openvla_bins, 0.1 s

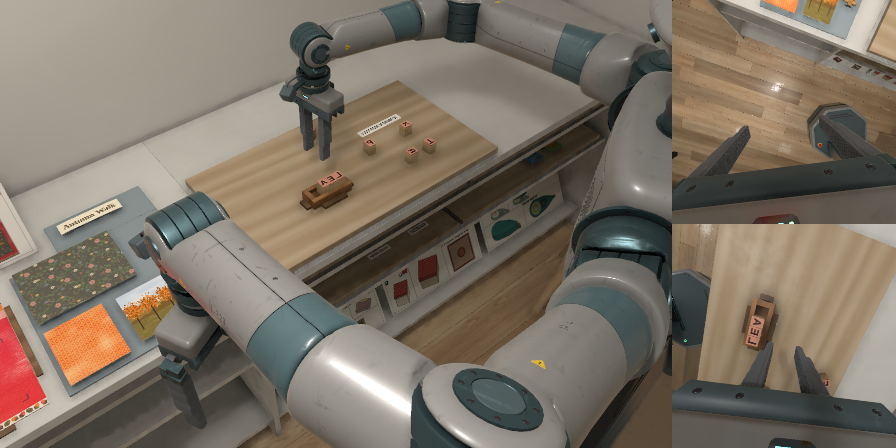R -43 -168 1393, 1 69 72, -73 -49 48, 40. L -140 189 796, 1 69 73, 43 -66 62, 128. Camera 996, -1 -69 -73

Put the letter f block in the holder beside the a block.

125 115 142 129 120 119 79 128 128 128 128 128 128 255
